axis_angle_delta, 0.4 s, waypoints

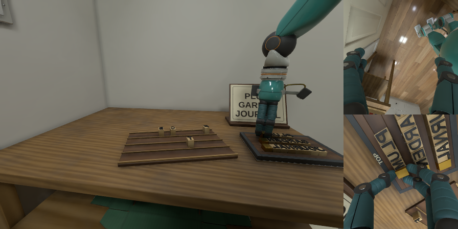R 256 -544 34, -1 4 -100, -20 98 5, 14, tips 0 -16 145, 12 19 147, -12 11 145. L 194 339 275, 1 0 -100, -50 -87 -1, 126, tips 0 75 145, 12 -74 147, -12 -74 147. Base. Head -46 16. Camera 169 -67 199, 67 -69 -27, -72 -70 0

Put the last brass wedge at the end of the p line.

right position: 0.1 0.2 1.2; rotation: -0.38 0.14 -0.91 2.7; gripper: 2.4; thumb: 0.0 -0.5 0.0; index: 0.0 0.5 0.0; middle: 0.0 0.6 0.0
base: 0.0 0.0 0.0
